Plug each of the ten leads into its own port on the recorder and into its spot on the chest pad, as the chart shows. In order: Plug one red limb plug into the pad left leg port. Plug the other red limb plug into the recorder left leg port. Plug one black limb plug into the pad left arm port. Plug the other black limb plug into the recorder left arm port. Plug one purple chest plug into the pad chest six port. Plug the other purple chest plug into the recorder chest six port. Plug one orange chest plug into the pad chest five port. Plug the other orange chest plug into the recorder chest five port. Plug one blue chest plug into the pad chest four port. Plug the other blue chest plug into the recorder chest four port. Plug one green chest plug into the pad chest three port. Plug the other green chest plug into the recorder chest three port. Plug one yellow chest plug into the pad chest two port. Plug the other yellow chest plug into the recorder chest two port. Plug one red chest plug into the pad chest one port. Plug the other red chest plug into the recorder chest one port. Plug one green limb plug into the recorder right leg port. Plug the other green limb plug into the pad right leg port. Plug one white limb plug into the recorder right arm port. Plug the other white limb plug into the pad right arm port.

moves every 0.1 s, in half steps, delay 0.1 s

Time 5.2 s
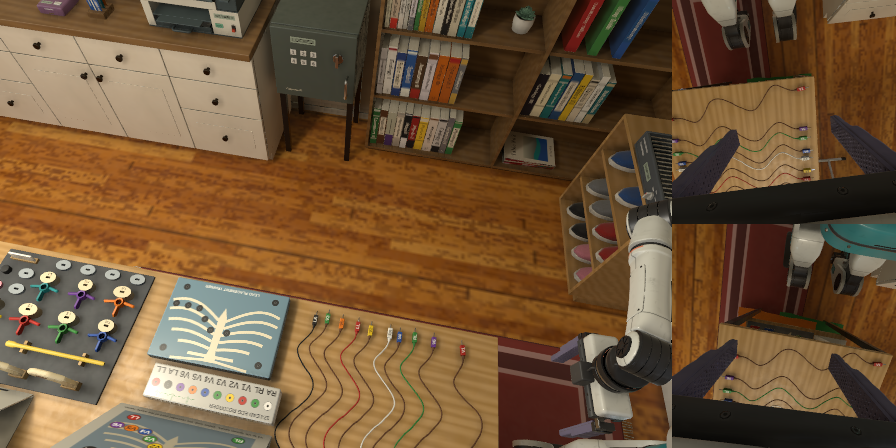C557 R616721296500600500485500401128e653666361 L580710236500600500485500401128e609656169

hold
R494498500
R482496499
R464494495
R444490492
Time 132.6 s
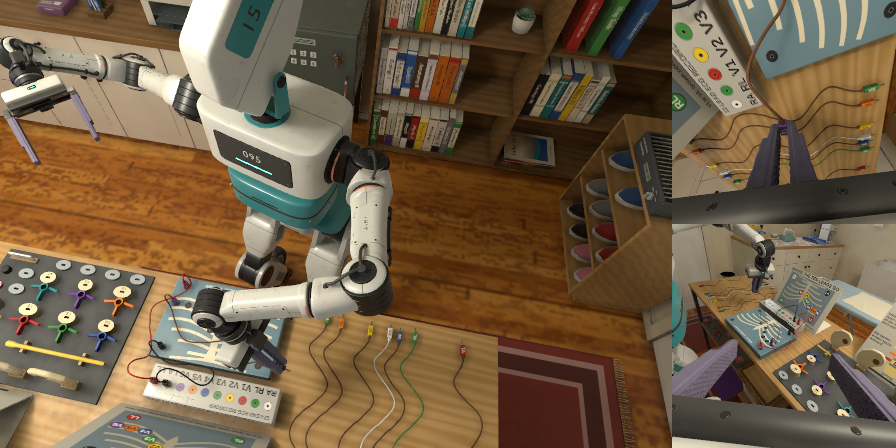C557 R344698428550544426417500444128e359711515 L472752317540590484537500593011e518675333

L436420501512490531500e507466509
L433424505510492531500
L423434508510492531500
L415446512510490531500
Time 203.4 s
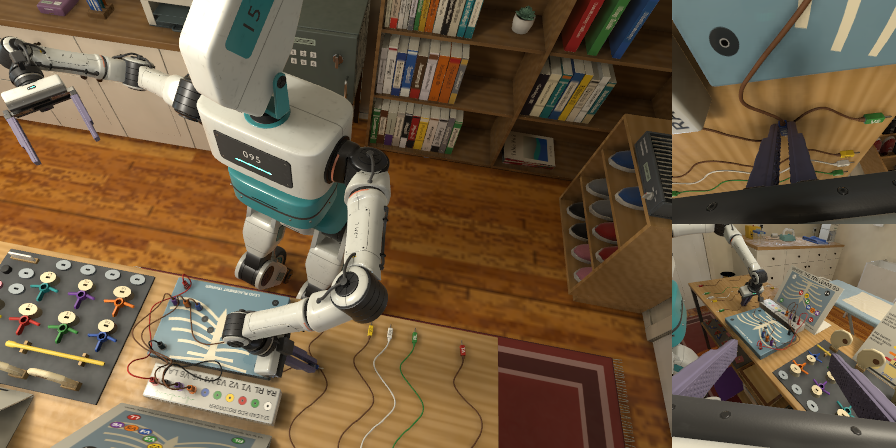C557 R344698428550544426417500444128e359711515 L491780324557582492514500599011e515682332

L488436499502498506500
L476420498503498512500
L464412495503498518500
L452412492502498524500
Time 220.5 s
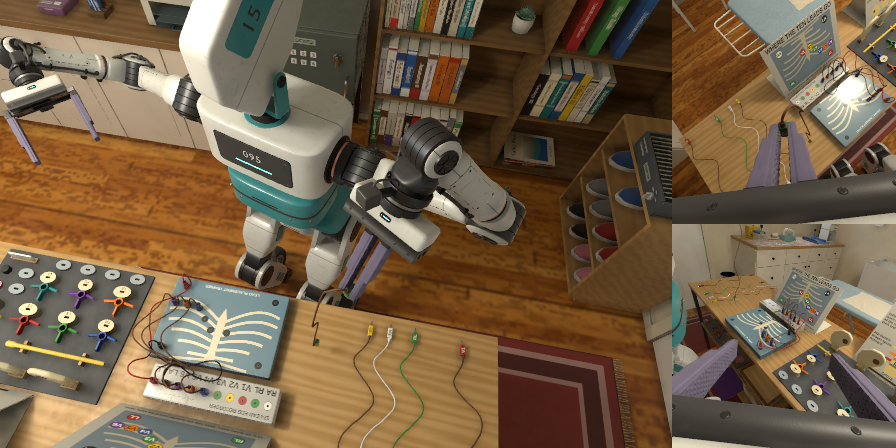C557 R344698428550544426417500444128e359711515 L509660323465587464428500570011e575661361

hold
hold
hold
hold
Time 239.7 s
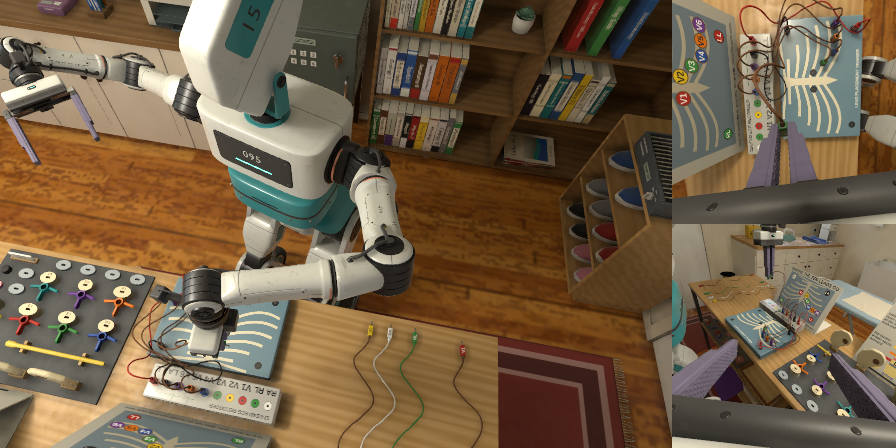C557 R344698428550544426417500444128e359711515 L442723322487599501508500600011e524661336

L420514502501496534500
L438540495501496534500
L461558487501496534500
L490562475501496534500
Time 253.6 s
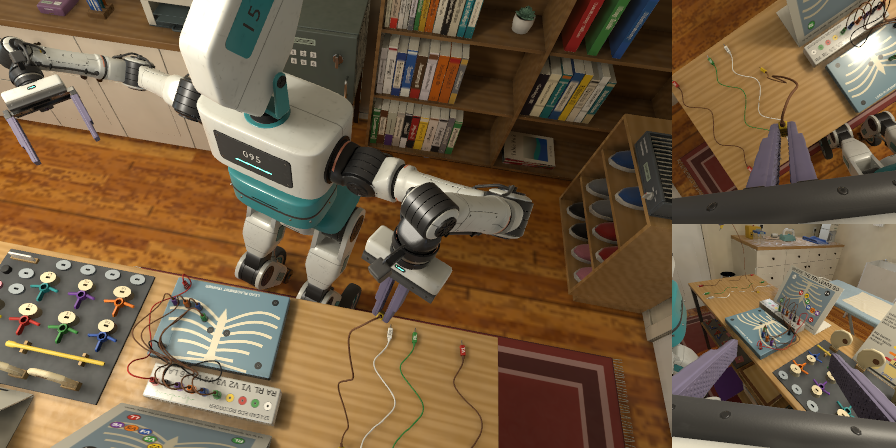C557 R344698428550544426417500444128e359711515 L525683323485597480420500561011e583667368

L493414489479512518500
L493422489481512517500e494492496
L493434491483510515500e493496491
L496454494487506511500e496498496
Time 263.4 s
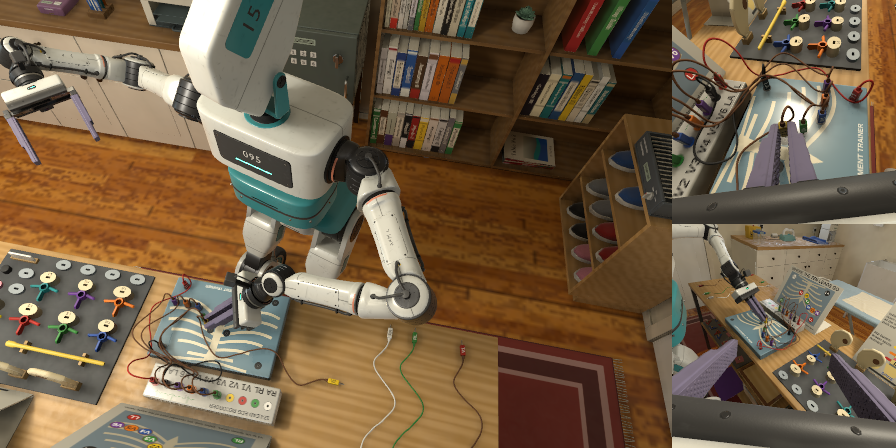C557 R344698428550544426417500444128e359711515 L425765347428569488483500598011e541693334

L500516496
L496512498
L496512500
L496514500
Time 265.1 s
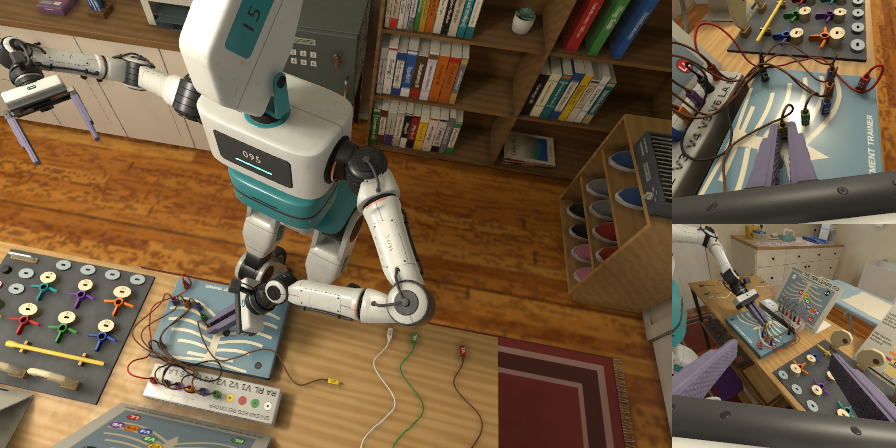C557 R344698428550544426417500444128e359711515 L425773346427567487483500599011e542702335

hold
hold
L502500500
L502504500500500500510
L502504500500500500509
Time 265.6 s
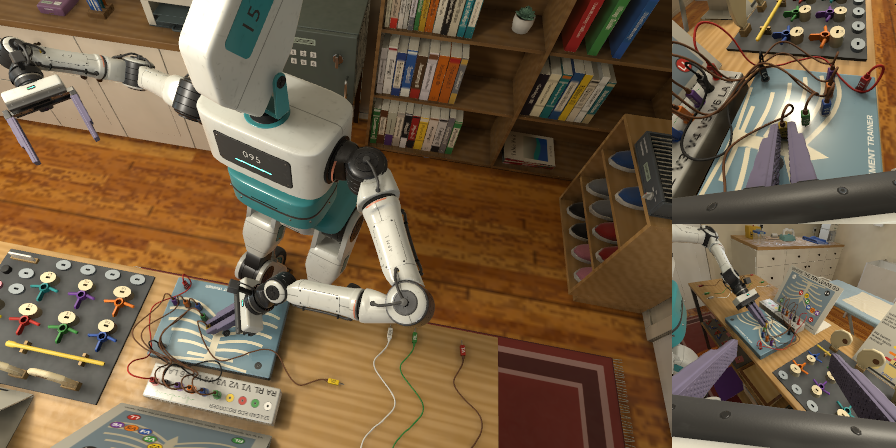C557 R344698428550544426417500444128e359711515 L425773346427568487483500599011e541701335

hold
hold
hold
hold
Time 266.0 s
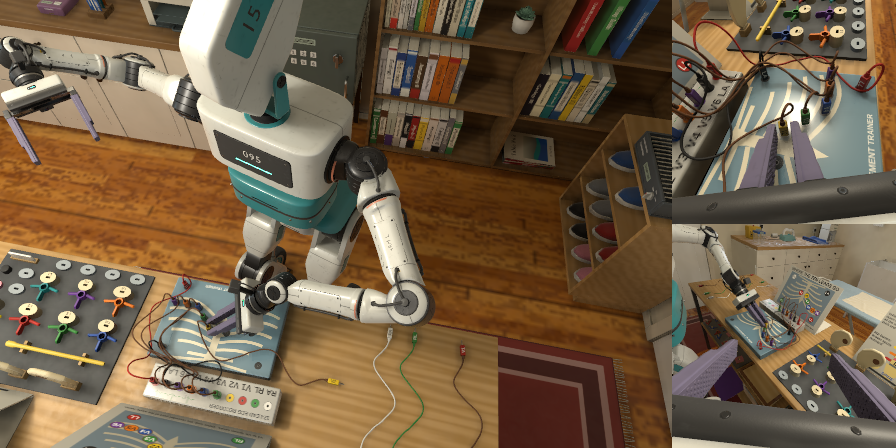C557 R344698428550544426417500444128e359711515 L425773346427567487483500598020e542702335

hold
hold
L504496500
L510490501
L518482503
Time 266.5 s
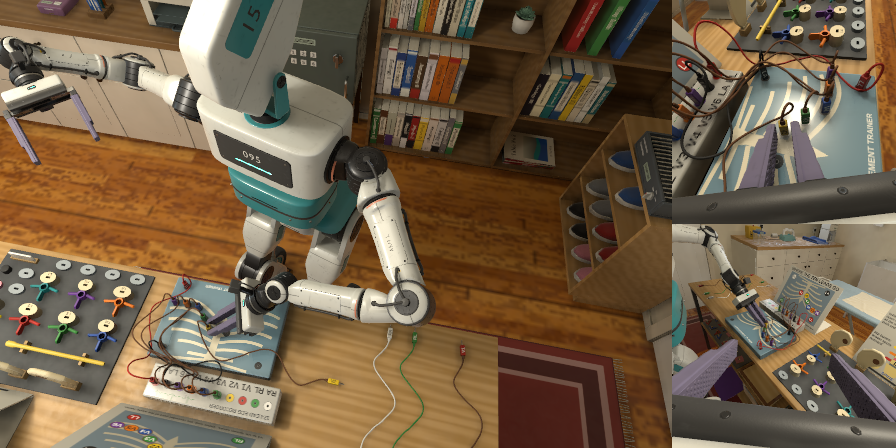C557 R344698428550544426417500444128e359711515 L425773346427568487483500599020e542702335

L526474506
L532468506
L534462507
L532450504e535456511
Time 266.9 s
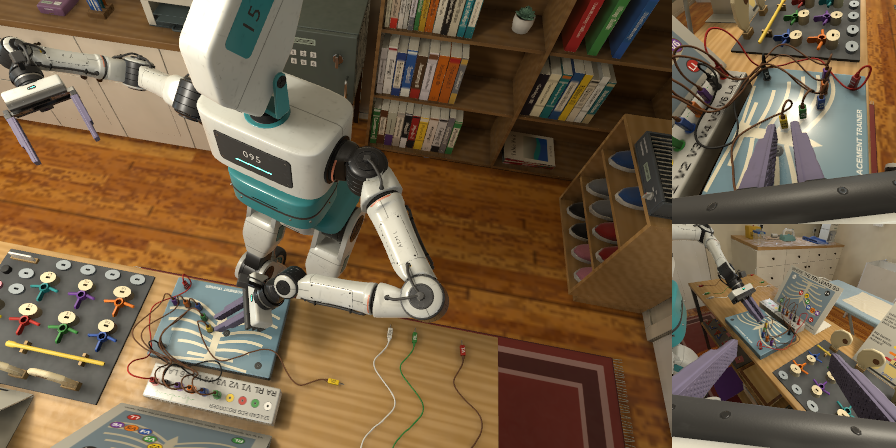C557 R344698428550544426417500444128e359711515 L431766347427568487483500598020e548698337

L528436504
L522422504
L522414502500502496500
L531424494501504492500
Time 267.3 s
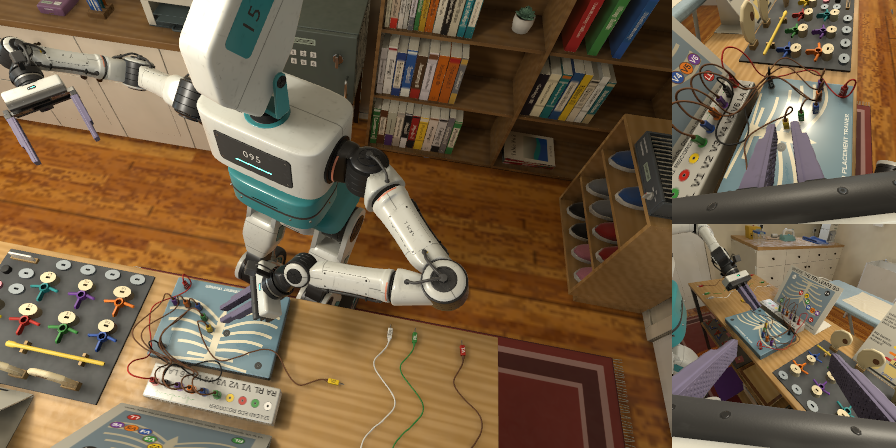C557 R344698428550544426417500444128e359711515 L437751348428568487483500598020e556688340

L541442485501508486500
L556470474503512480500e538458531
L569490467504514474500
L577502464502516470500
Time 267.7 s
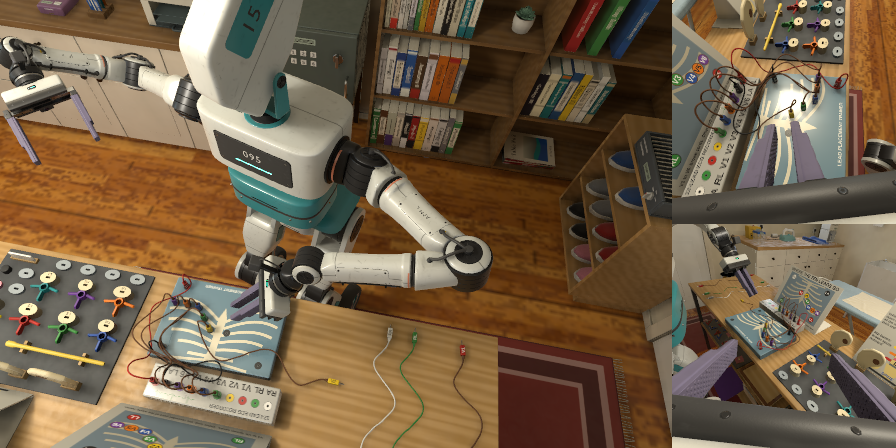C557 R344698428550544426417500444128e359711515 L448741344435576493489501599020e564677345

L581510462502518468500
L583514460501520466500
L583516458501520466500
L583520458499518466500e498490500
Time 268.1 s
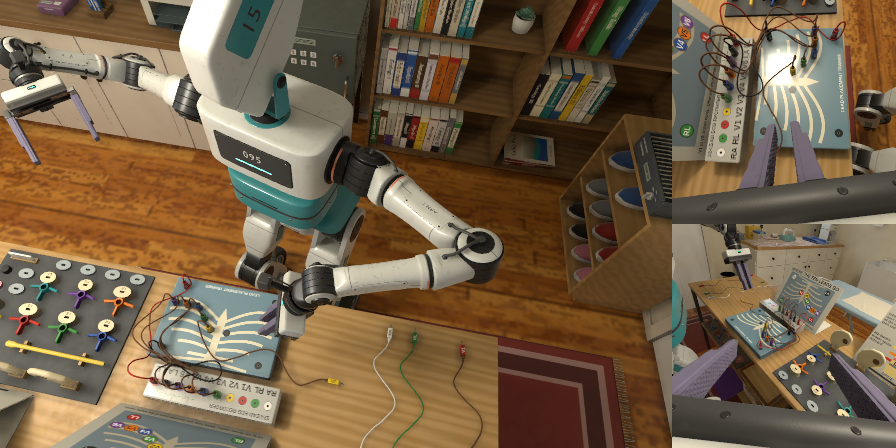C557 R344698428550544426417500444128e359711515 L466743336454589501504501600020e570677350

L584526456497518466500e494486498
L584530456495518465500
L582534456495518465500
L582536456493518465500
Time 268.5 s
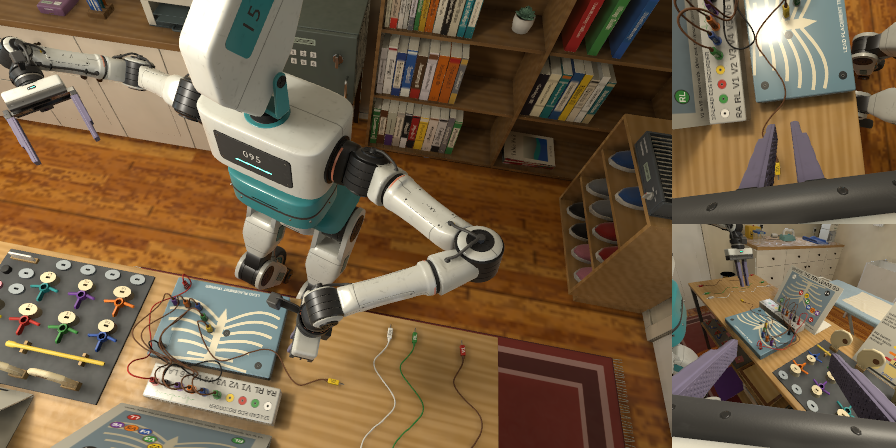C557 R344698428550544426417500444128e359711515 L483748327477597504517500598020e569675350

L581536458492516467500
L573538461490516467500
L561544466490518469500
L544548475490516471500
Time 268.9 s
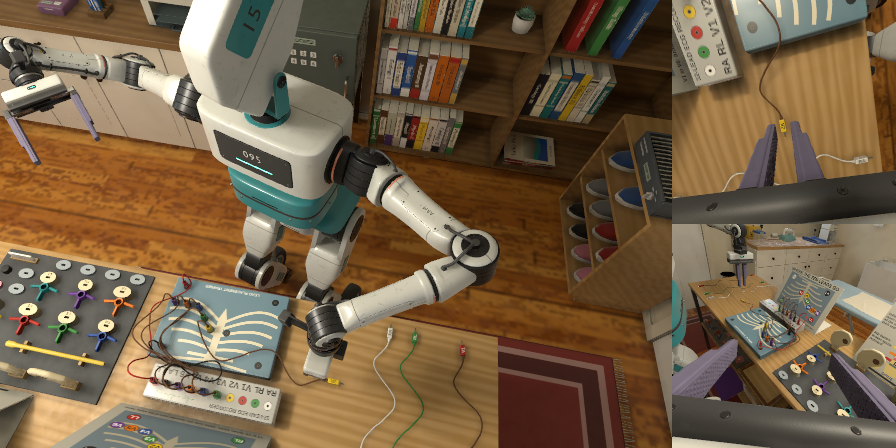C557 R344698428550544426417500444128e359711515 L500756318501600500530500595020e568676348

L527548484492514477500
L515538493493510483500
L506526498495506490500
L500512500
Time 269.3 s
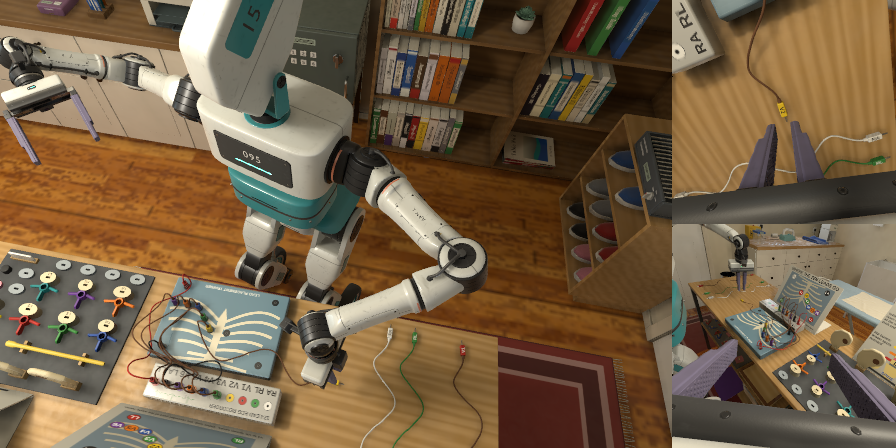C557 R344698428550544426417500444128e359711515 L505765315516598493539500592020e562677344

L500504500
hold
hold
L498504500498498494500
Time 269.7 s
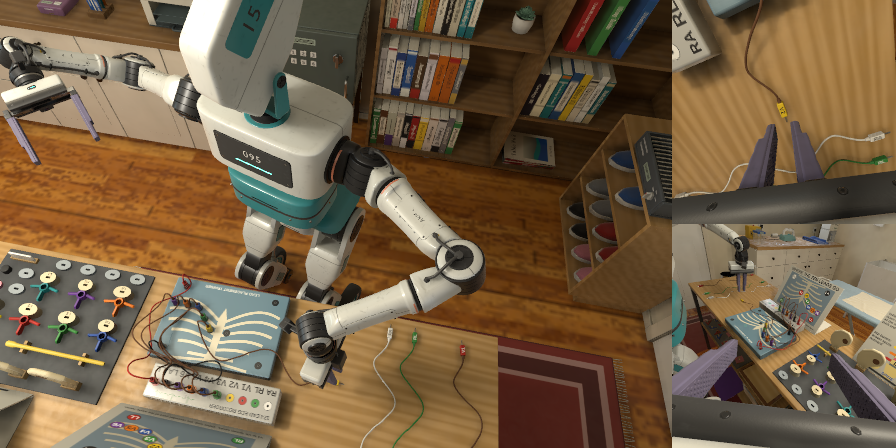C557 R344698428550544426417500444128e359711515 L505766315517598493540500592020e561677344

L498508500495496488500
L500514500493494481500
L500518500492492475500
L498522498490490471500
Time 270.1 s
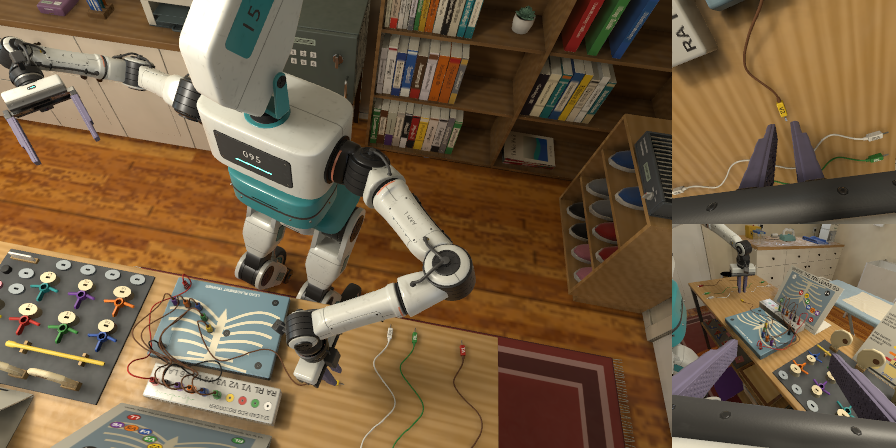C557 R344698428550544426417500444128e359711515 L505769315528596490536499593020e556676340

L498520500490490469500
L500520500490490469500
L500520500490490471500
L500520500490490471500
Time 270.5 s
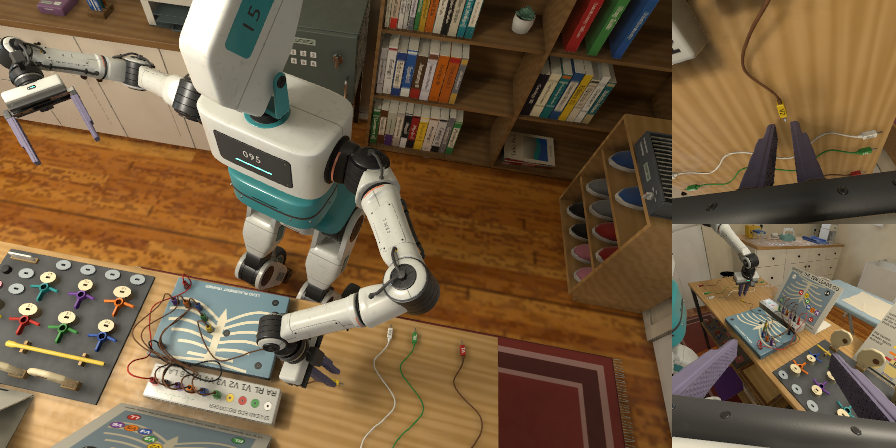C557 R344698428550544426417500444128e359711515 L505773315550585486529499596020e538677334

L498518502492492471500
L498518502492492475500
L498520502493494481500
L500524500497498488500
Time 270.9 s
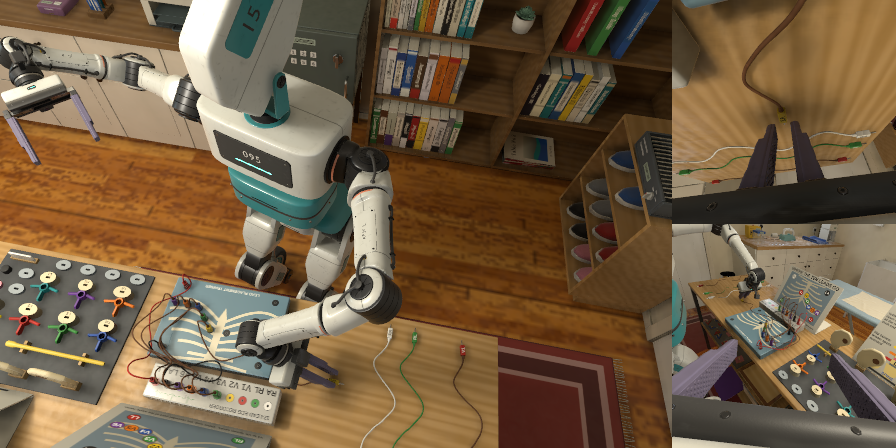C557 R344698428550544426417500444128e359711515 L505777315567573485522500598020e521683331

L500524500
L500520500
L498512500
L500506500
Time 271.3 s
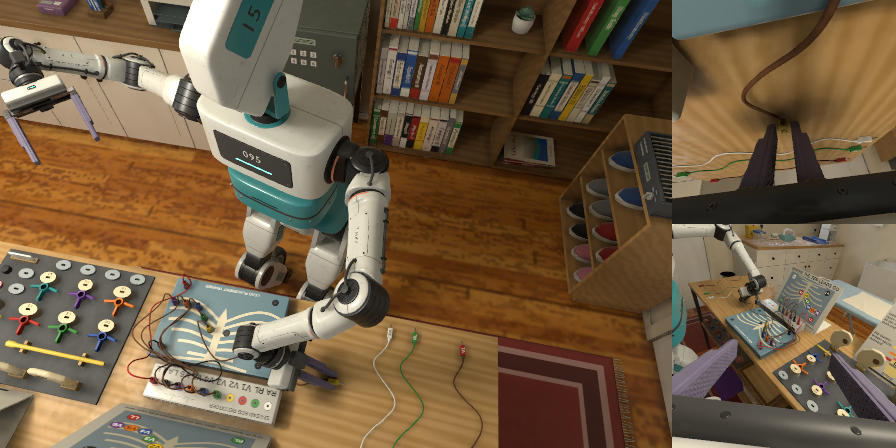C557 R344698428550544426417500444128e359711515 L505782315570570485521500598020e516688331

L500502500
hold
L500500500500500500480
hold
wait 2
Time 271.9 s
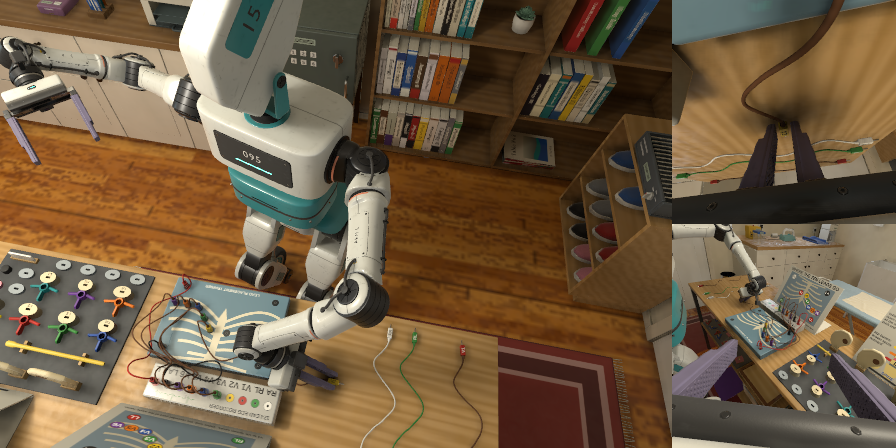C557 R344698428550544426417500444128e359711515 L505782315570570485521500598020e516688331

hold
hold
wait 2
L500488500
L498474500
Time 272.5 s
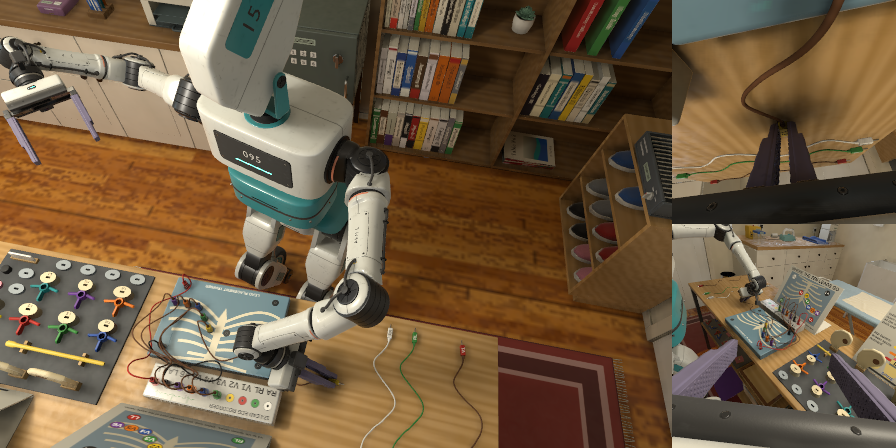C557 R344698428550544426417500444128e359711515 L505782315570570485521500598011e516688331

L494452500500498504500
L490434499502498506500
L480420499503498512500
L466414499504496520500
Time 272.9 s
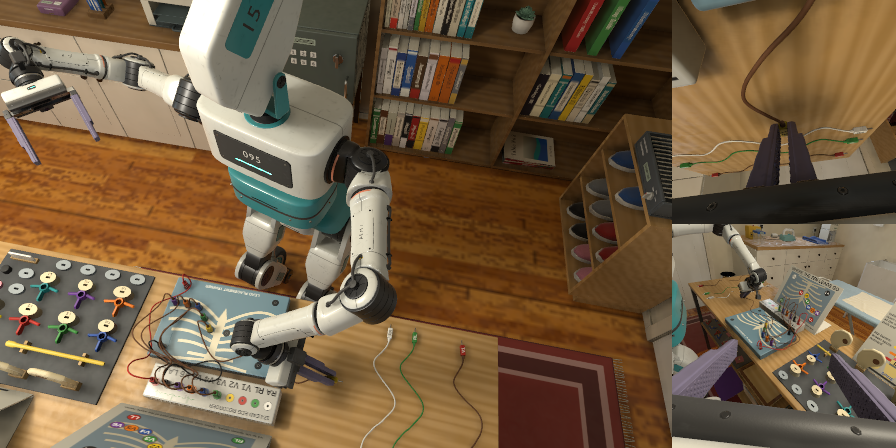C557 R344698428550544426417500444128e359711515 L503773315568572485521500598011e519682332

L454412499506494529500
L448414496508494533500
L446414496508496533500
L444414496506496533500
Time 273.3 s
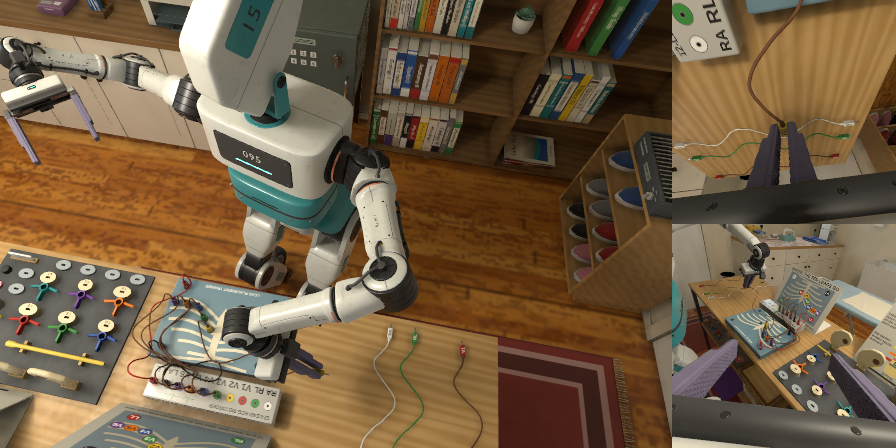C557 R344698428550544426417500444128e359711515 L494754315552585490518500598011e529671334

L440416497505494535500
L434422501505494535500
L423434504505496535500e503476508
L413448510505496535500e492482505
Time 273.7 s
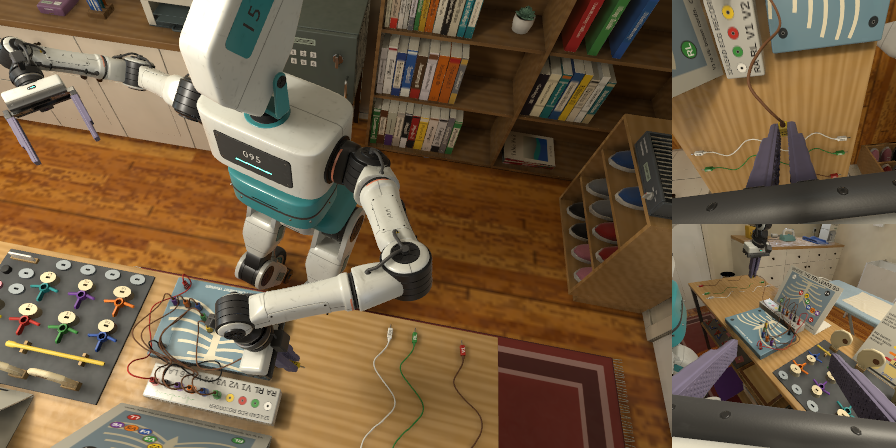C557 R344698428550544426417500444128e359711515 L481735314528596496514500599011e534665336

L401458515503494536500e484490501
L392466518503494536500e480498499
L390470518503496536500e476500496
L392474518503496536500e478504496
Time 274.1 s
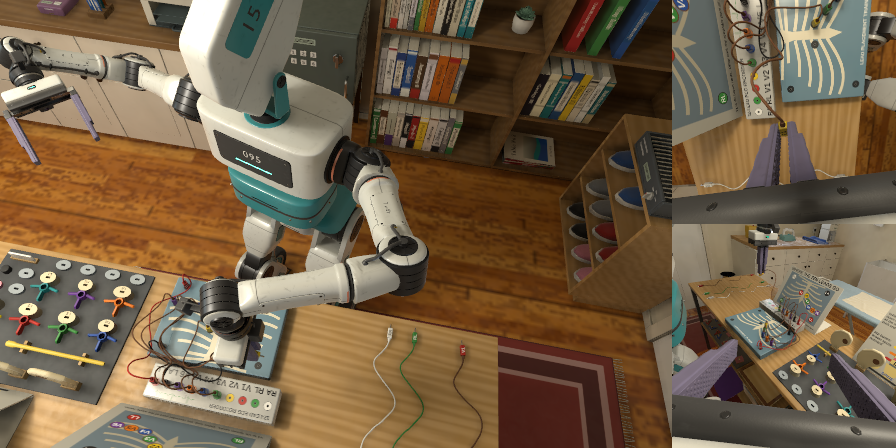C557 R344698428550544426417500444128e359711515 L459725317502600500510500599011e530662337

L398486516503494536500e486510495
L409504511503494536500e497522492
L425530504503496536500e513536489
L444552496503496536500e531550488
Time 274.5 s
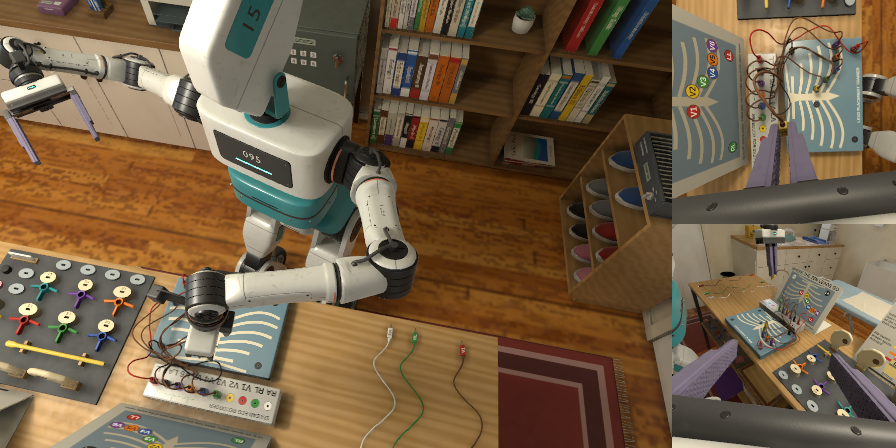C557 R344698428550544426417500444128e359711515 L437722321476597502507500600011e526664336

L473562482501496536500e555558492
L502560468501494536500
L532552454501494536500
L550542446499496536500
